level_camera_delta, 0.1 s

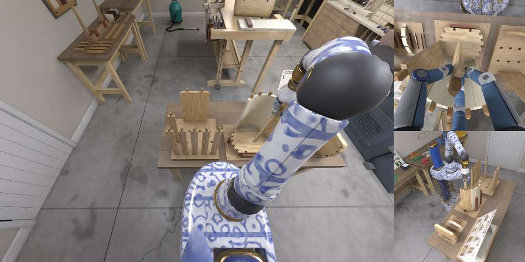R 385 491 416, 2 100 -1, -90 2 45, 6, tips 0 -20 147, 6 3 146, -5 4 146. Base. Head 0 58. Camera 861, 0 85 53, 100 0 0

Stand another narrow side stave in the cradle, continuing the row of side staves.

R551500487500492499501t500516492i482490486m518488485 B500500500
